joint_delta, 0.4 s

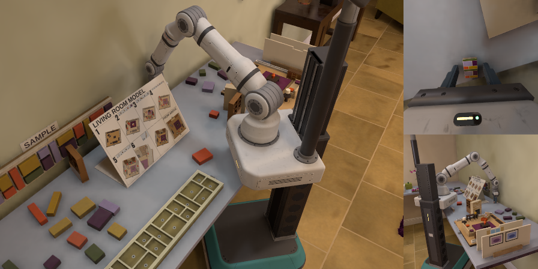R joints 51 56 91 0 33 10, 430 -453 0, -1 0 -100, 87 49 -1, 55. Torso joints 572. Base. Camera 475 976 1102, -14 -72 -68, -98 17 1

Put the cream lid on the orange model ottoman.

R500500500499499501472 B500500500
